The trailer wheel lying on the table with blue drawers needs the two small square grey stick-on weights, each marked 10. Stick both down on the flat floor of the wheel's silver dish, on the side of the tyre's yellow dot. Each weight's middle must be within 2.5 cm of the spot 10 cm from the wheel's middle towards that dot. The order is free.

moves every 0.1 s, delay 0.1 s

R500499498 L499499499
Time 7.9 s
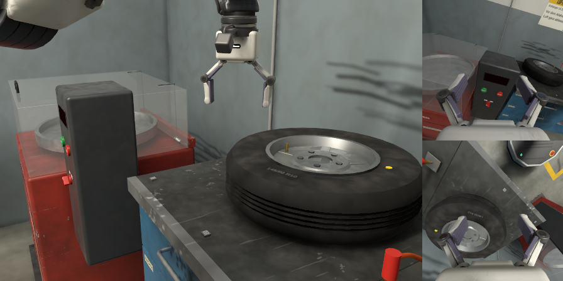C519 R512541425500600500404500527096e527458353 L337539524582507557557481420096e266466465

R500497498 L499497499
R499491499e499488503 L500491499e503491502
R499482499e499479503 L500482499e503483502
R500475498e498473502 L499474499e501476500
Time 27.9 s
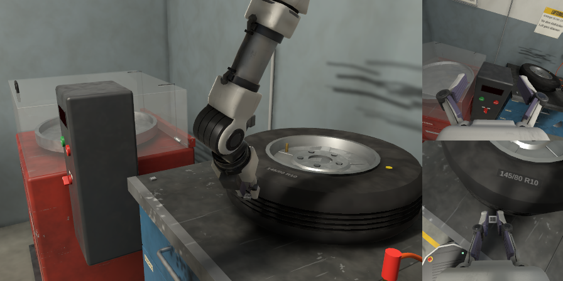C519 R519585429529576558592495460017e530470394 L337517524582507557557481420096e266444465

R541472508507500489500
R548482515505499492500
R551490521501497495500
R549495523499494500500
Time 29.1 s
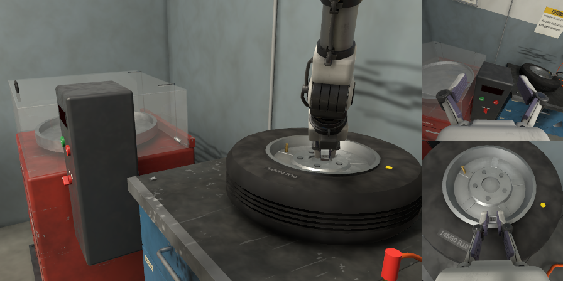C519 R562572447520574565597493479017e534463378 L337517524582507557557481420096e266444465

R516499509497497501500
R517500509498497501500
R517500509498497502500
R518500510497496502500
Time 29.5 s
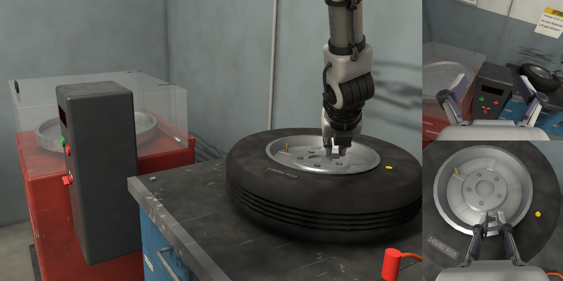C519 R570573451515577562598493484017e532464387 L337517524582507557557481420096e266444465

R520500511496496503500
R520501511496496503500
R520501510495496503500
R518501509495497503500
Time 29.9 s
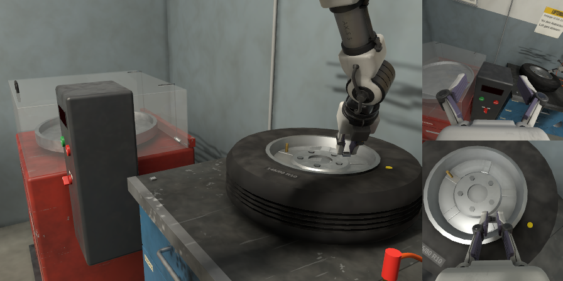C519 R578574456508580559599497490017e529470396 L337517524582507557557481420096e266444465

R513500506496498502500
R507500503
R502498501500500500500
hold
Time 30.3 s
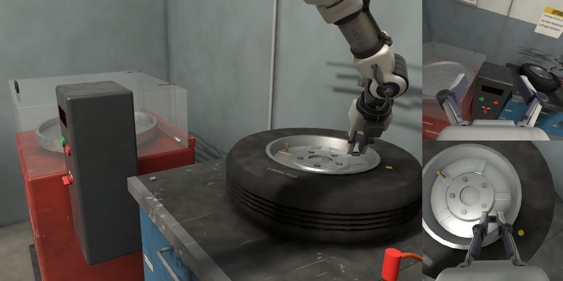C519 R584574459503584555600500494017e527479401 L337517524582507557557481420096e266444465

hold
hold
R499499499
hold
R498503499
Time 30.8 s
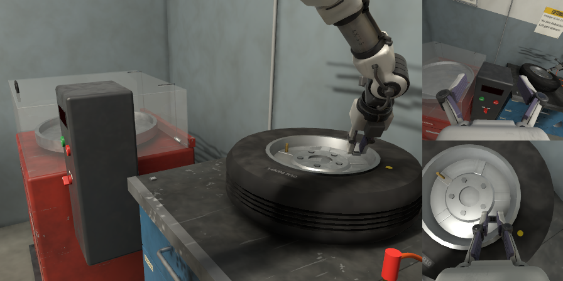C519 R584574459503583555600500494017e527479401 L337517524582507557557481420096e266444465

R496511497
R496518497499500500500
R497520497
R497518498
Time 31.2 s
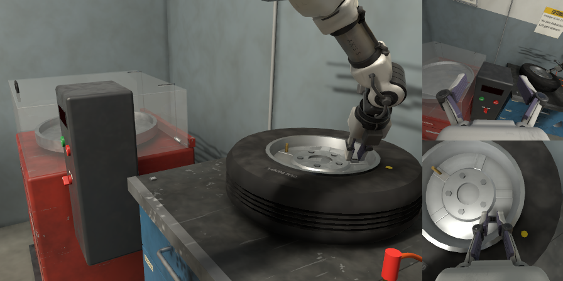C519 R583580458503584554600500494017e526483402 L337517524582507557557481420096e266444465

R498514498
R499510499
R499507499
R498505499
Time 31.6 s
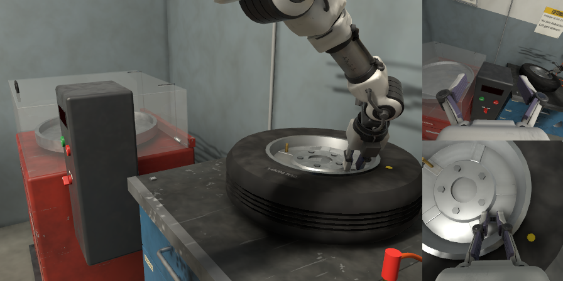C519 R583585458503584554600500494017e524491404 L337517524582507557557481420096e266444465

hold
hold
hold
R499502499
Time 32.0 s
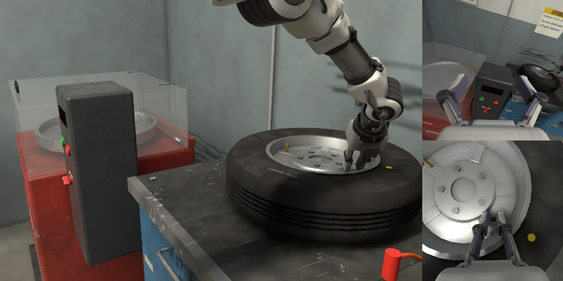C519 R583585458504584555600500494017e524493404 L336517524582507557557481420096e266444465

R499501499500500500510
R499500499500500500508
hold
hold
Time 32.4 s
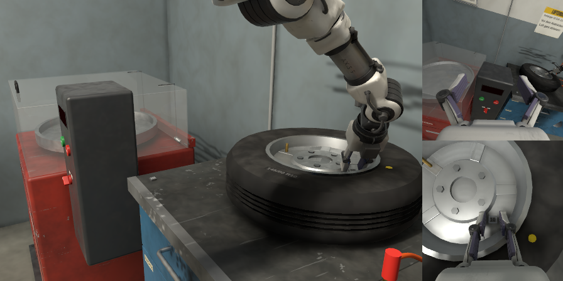C519 R583586458503584554600500494025e524492404 L337517524582507557557481420096e266444465

R498496498
R498488499
R495479500500499500500
R485472503500497501500
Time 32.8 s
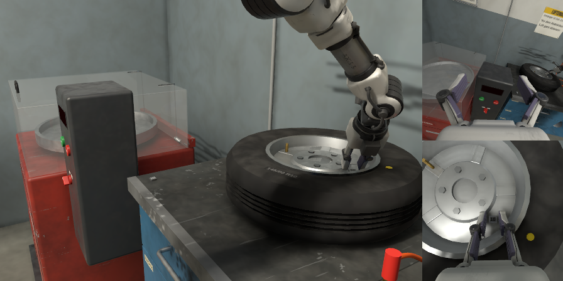C519 R583583458504584555600500494025e524490403 L337517524582507557557481420096e266444465

R473469507500496501503
R461470511500494501500
R452474514500493501500
R448480515500492501500
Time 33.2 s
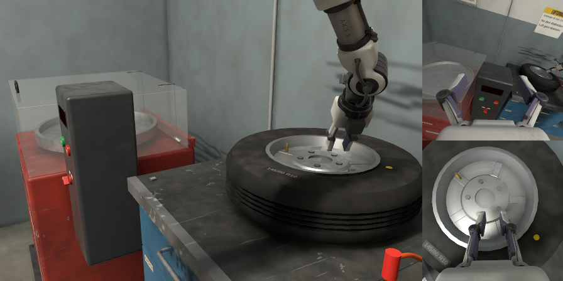C519 R571572462500584555600501500028e527471401 L337517524582507557557481420096e266444465

R446485516500492501503
R445489517500492501500
R445492517500492501500
R445496516499491502500
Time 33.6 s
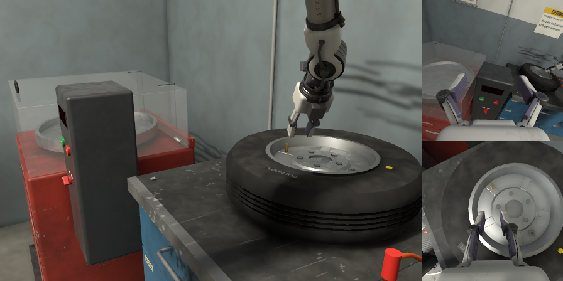C519 R550567469494584555599501510031e525458402 L337517524582507557557481420096e266444465

R444499516499491502504
R444502516499491502500
R445504516499491501500
R446508516499491501500
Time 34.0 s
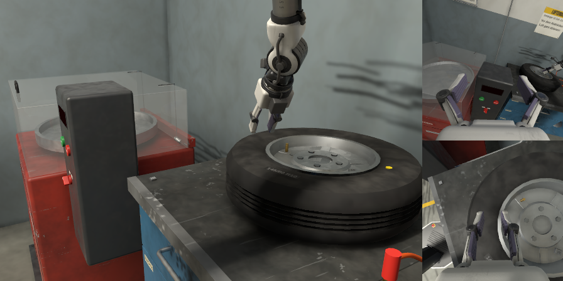C519 R528567476486584552598503522035e519453410 L337517524582507557557481420096e266444465

R445511516500491501500
R446514516500491501500
R447517515500491501500
R449520515500491501500
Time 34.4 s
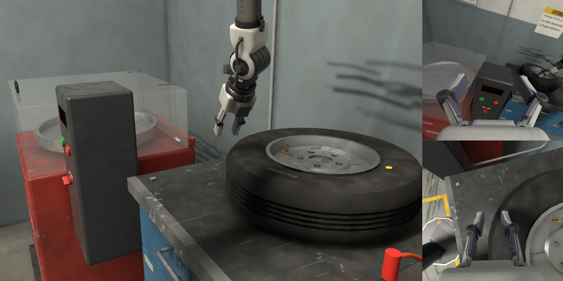C519 R507571483479585549594504534035e508453425 L337517524582507557557481420096e266444465

R450523514501492501500
R452526514501492500500
R453529514501493500500
R455531514501493500500
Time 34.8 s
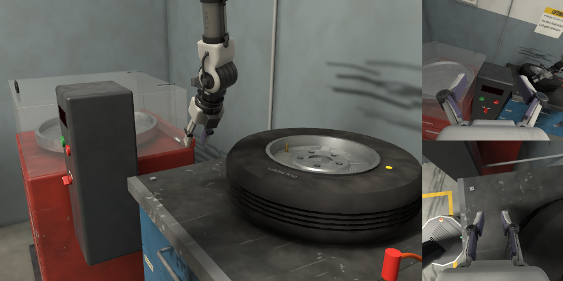C519 R487581489474585546590504544035e494459439 L336517524582507557557481420096e266444465

R456533513501494500500
R460532512501494500500
R462531511501495500500
R470525509502496500500
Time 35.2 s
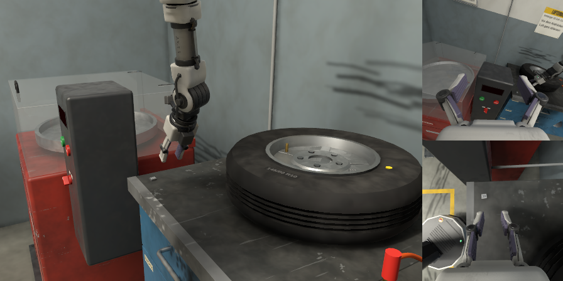C519 R470594495470585544585503552035e479471448 L336517524582507557557481420096e266444465

R479517506
R489509503501499500500
hold
hold
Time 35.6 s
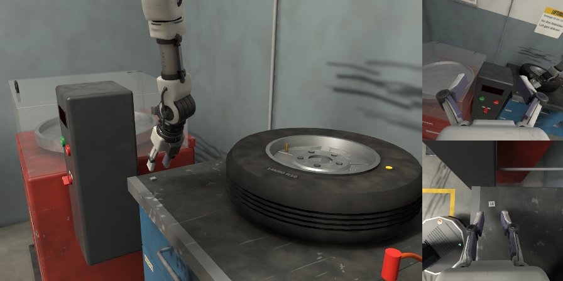C519 R462601498469584544584502554035e472479451 L336517524582507557557481420096e266444465

hold
hold
hold
R501499497
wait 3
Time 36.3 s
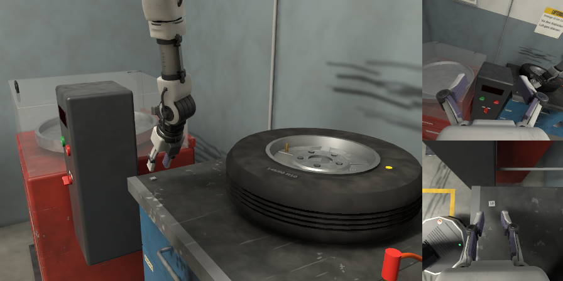C519 R463601498469584544584502554035e472479451 L336517524582507557557481420096e266444465

R496502504
R491505510501499500500
R487509515501499499500
R486512515501499499500
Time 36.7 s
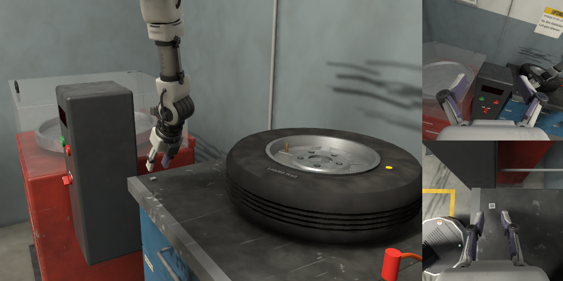C519 R461602500469584544584502555035e470481451 L336517524582507557557481420096e266444465

R488514512501499499500
R493515507501499500500
R497512503
R500509500501500500500
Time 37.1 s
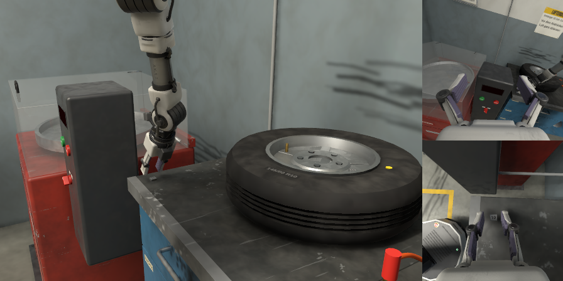C519 R456608505469584544583501556035e465489452 L336517524582507557557481420096e266444465

R501508499
R500507498
hold
R500500498
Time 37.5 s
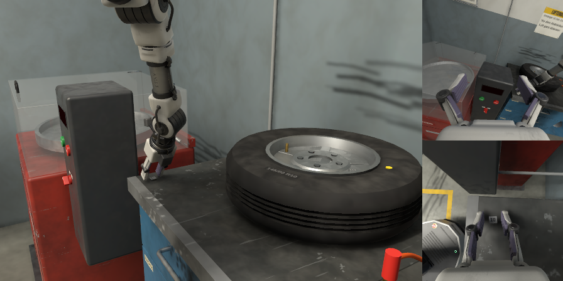C519 R456612506469584545583500556035e465493451 L336517524582507557557481420096e266444465

hold
hold
R501499498501500500465
hold
R500499498500500500500
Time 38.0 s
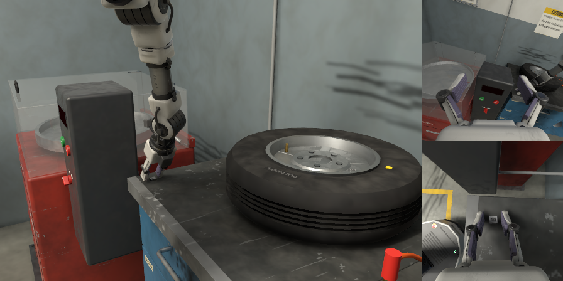C519 R456612506469584545583500556033e465494451 L336517524582507557557481420096e266444465

hold
hold
hold
R501493498
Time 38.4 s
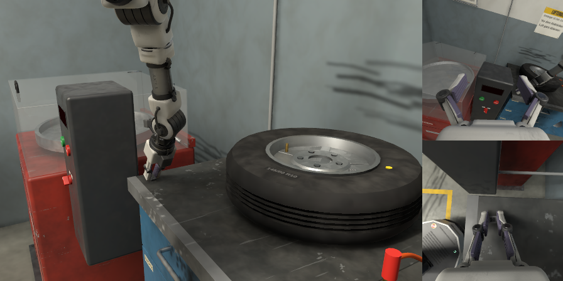C519 R456612506470584545583500556017e465494451 L336517524582507557557481420096e266444465

R503483498500501501500
R509471496499505501500
R519461492498510502500
R529457488497514502500
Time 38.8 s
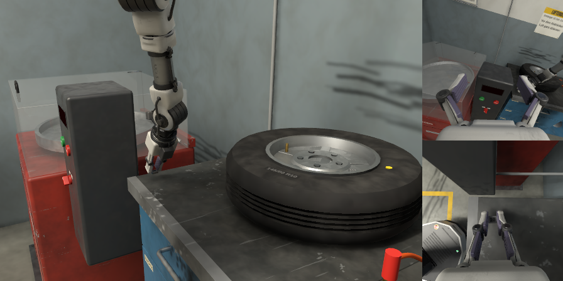C519 R458604505471584546585501552017e466487452 L336517524582507557557481420096e266444465

R537458486496517503500
R542462485496519503500
R545466484496520503500
R547470484496520503500
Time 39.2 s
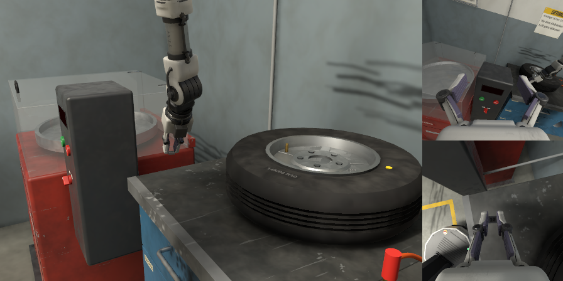C519 R474588500479585548595506530017e475469450 L336517524582507557557481420096e266444465

R546474484496519502500
R546477484496520502500
R546480484496520502500
R545482485496520502500
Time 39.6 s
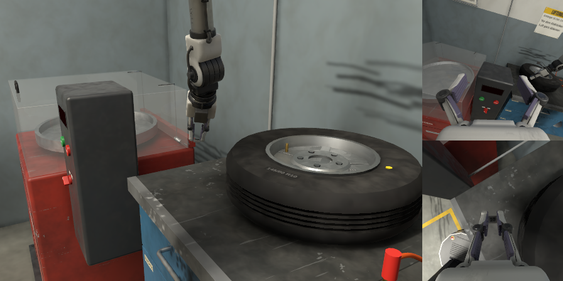C519 R492577495489587548599511503017e487457442 L336517524582507557557481420096e266444465

R546484485496521501500
R545486484496521501500
R546488484497521500500
R546490484497520500500
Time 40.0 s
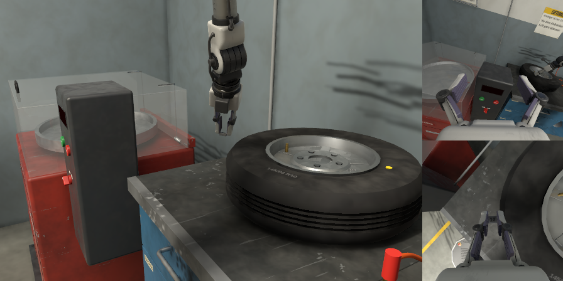C519 R510571489500589545596513475017e498452434 L336517524582507557557481420096e266444465

R546492484496520499500
R546493484496521499500
R545494485497521498500
R545496485498521498500
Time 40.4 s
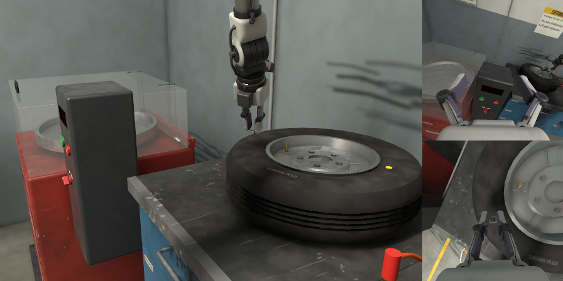C519 R528568483512591540585512448017e506450426 L337517524582507557557481420096e266444465

R546498485498520497500
R546500484498520496500
R546501484498521495500
R547502484499521495500
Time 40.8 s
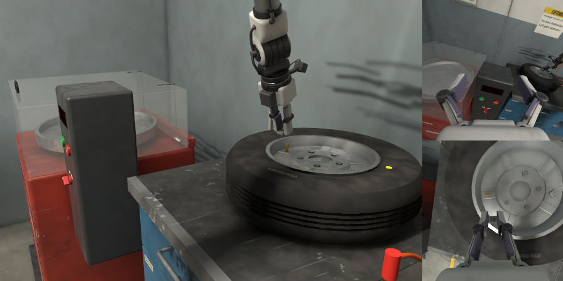C519 R546568477524592532568508427017e511452422 L337517524582507557557481420096e266444465

R548503484499520494500
R548505484499520494500
R550507483499520493500
R550508483500520493500
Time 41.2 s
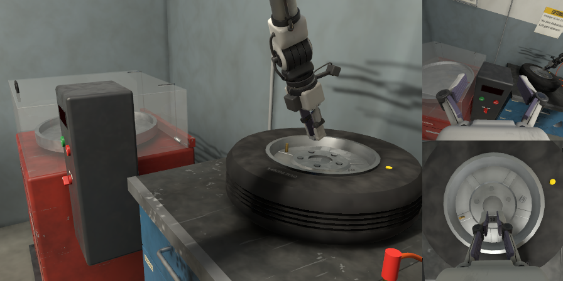C519 R565570471538590522545503411017e514458420 L337517524582507557557481420096e266444465

R550509483500519493500
R544508485500516493500
R534506488500512494500
R522503493501507496500
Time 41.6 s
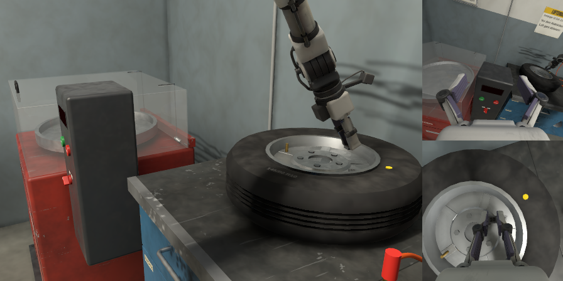C519 R584574465549587512523500403017e515470420 L337517524582507557557481420096e266444465

R510500496
hold
hold
hold
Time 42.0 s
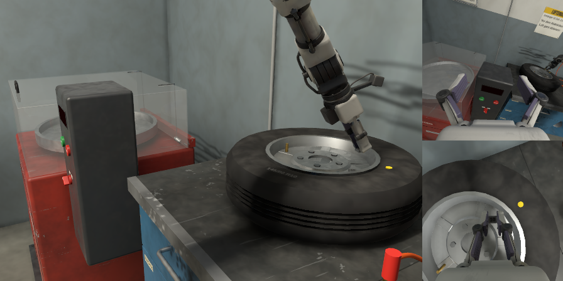C519 R588574464551585510519500402017e515475420 L337517524582507557557481420096e266444465

hold
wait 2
R497498498
hold
hold
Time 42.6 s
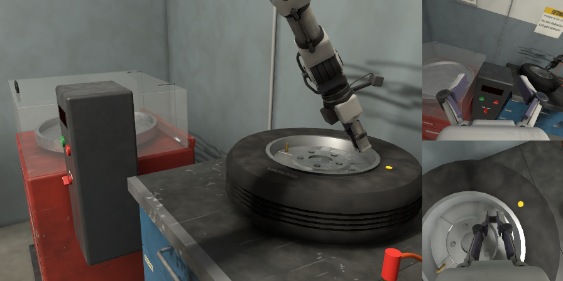C519 R588574464551585510519500402017e515475420 L337517524582507557557481420096e266444465

hold
R499507498500501499500
R498516498
R498521498500500498500
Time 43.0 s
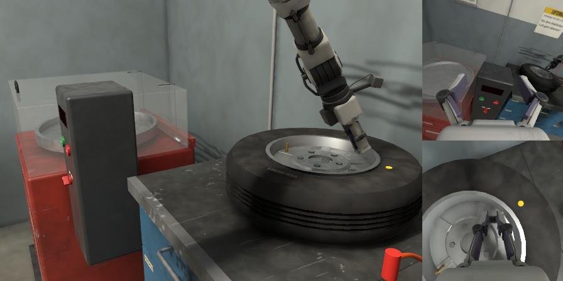C519 R588576464552585510518500402017e515476420 L337517524582507557557481420096e266444465

R498520499
R498516498
R498511498501500499500
R498508499
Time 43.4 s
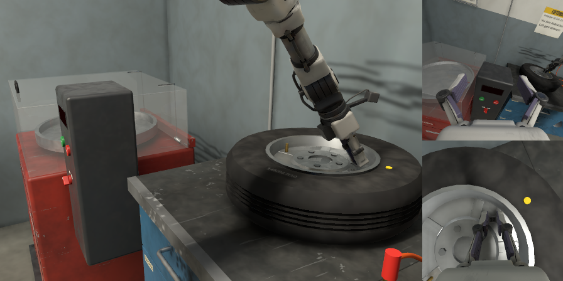C519 R587584464553584510519500402017e513484422 L337517524582507557557481420096e266444465

R498506499
R498503499
hold
R499504498
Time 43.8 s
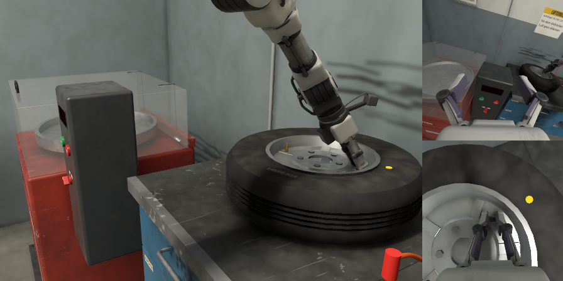C519 R587586464554584510519500402017e512488422 L336517524582507557557481420096e266444465

hold
hold
hold
R499502498
R499500498500500501510
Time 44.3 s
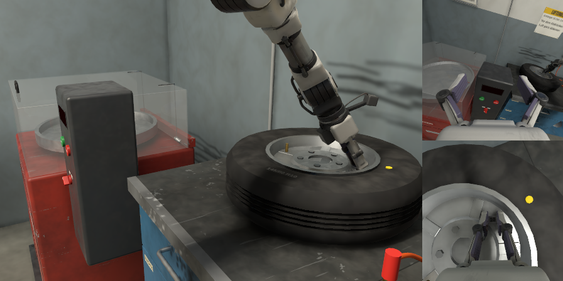C519 R587586464554584510519500402017e512488422 L336517524582507557557481420096e266444465

R499500498500500501508
R499499499500500500500
hold
R498497498
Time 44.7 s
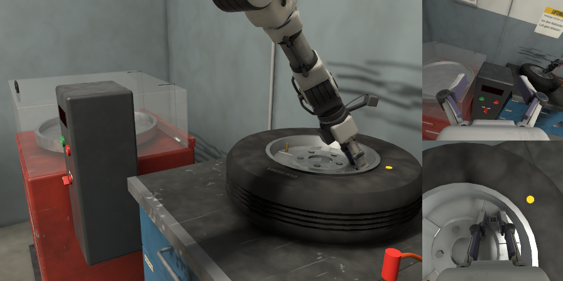C519 R587586464553584510519500402025e513487422 L337517524582507557557481420096e266444465

R498491498
R498482498500500500511
R496471498500500501500
R493463497499500502540
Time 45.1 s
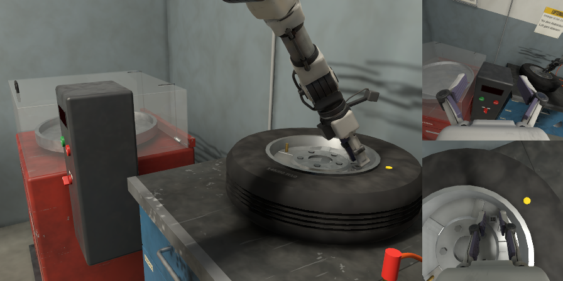C519 R587582464553584510519500402034e513484422 L337517524582507557557481420096e266444465

R489459496499500502540
R485457495499500503540
R483459495498501503525
R483463494498501503500
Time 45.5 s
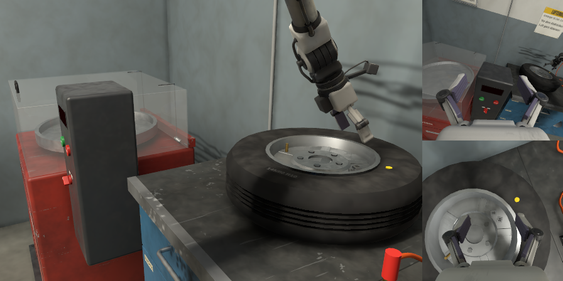C519 R583565463550586509519500402090e516465418 L337517524582507557557481420096e266444465

R487471495
R491479496
R496489497
R498496498
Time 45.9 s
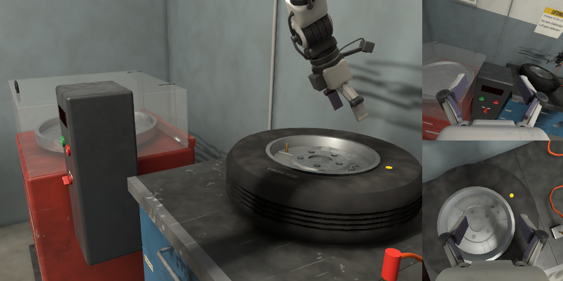C519 R579555462549587508519499402096e517453413 L337517524582507557557481420096e266444465

hold
hold
hold
hold
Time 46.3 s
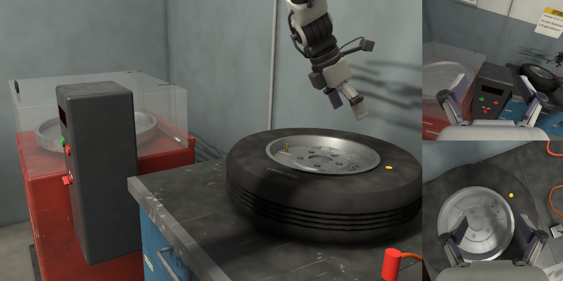C519 R579555462549587508518498402096e517452413 L337517524582507557557481420096e266444465

hold
hold
hold
hold
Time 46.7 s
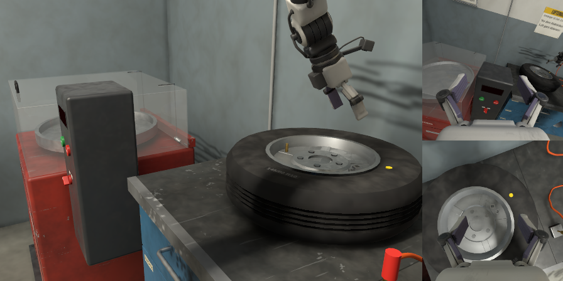C519 R579555462549587508518499402096e517452413 L337517524582507557557481420096e266444465

hold
hold
hold
hold
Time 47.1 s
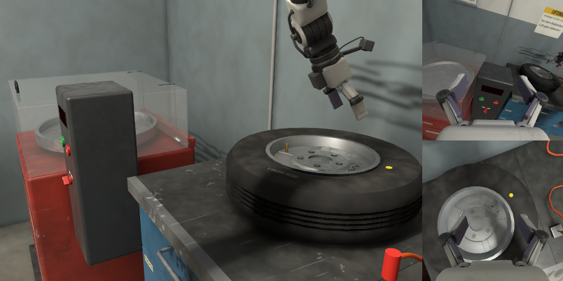C519 R579555462549587508518498402096e517452413 L337517524582507557557481420096e266444465

done
